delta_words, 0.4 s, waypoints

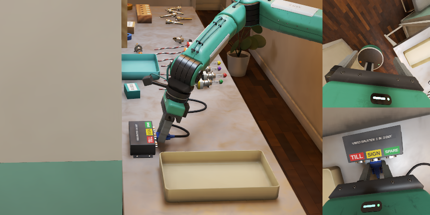R 20 727 1374, -30 95 -3, -9 1 100, 33. L 442 476 896, 0 100 0, -77 0 64, 110. Camera 751, 1 42 91, 100 -3 0

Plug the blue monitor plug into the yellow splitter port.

R right 2 down 1 near 1 tipleft 1 close 33 L right 0 tipaway 0
